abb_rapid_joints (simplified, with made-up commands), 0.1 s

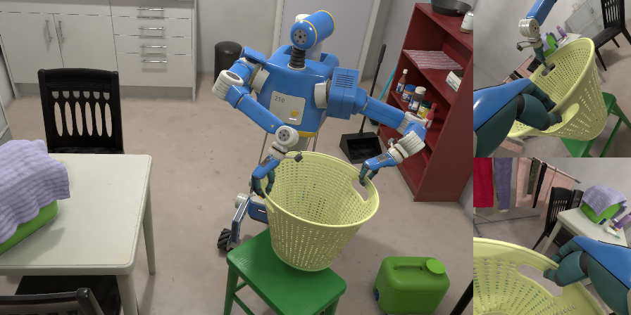R joints 106 19 -92 74 75 -83 130, 640 93 831, 15 22 -96, 68 -73 -6, 0, tips 16 42 123, 21 55 125, 4 53 125. L joints -25 69 37 115 113 -71 -42, 399 408 827, 13 -19 -97, -66 72 -23, 0, tips 16 -38 124, 21 -51 126, 7 -49 125. Torso joints 408. Base. Camera 1761 399 1844, -75 -28 -60, -39 92 5
T_ROB_R: MoveAbsJ [105.7,19.2,-92.5,73.6,75.1,-83.3,130.3], v10, fine, tool0;
T_ROB_R: g_MoveTo 0.0;
T_ROB_R: Set_thumb [15.8,42.4,123.3];
T_ROB_R: Set_index [21.0,54.5,124.8];
T_ROB_R: Set_middle [4.4,52.9,124.7];
T_ROB_L: MoveAbsJ [-24.9,69.2,37.4,115.3,112.6,-70.7,-41.6], v10, fine, tool0;
T_ROB_L: g_MoveTo 0.0;
T_ROB_L: Set_thumb [15.9,-38.1,124.1];
T_ROB_L: Set_index [20.7,-50.6,125.6];
T_ROB_L: Set_middle [6.5,-49.4,125.1];
Set_torso [408.3];
Set_base [0.0,0.0,0.0];

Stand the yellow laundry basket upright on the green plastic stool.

T_ROB_R: MoveAbsJ [102.1,18.0,-94.1,63.6,73.3,-78.0,122.9], v400, fine, tool0;
T_ROB_R: Set_thumb [17.8,65.7,112.0];
T_ROB_R: Set_index [19.5,34.0,114.4];
T_ROB_R: Set_middle [4.7,44.6,119.9];
T_ROB_L: MoveAbsJ [-14.1,73.3,22.4,112.2,109.4,-63.2,-39.5], v600, fine, tool0;
T_ROB_L: Set_thumb [19.7,-67.0,110.2];
T_ROB_L: Set_index [19.0,-31.0,115.8];
T_ROB_L: Set_middle [5.2,-40.2,120.0];
Set_torso [409.3];
Set_base [-0.1,0.1,0.0];
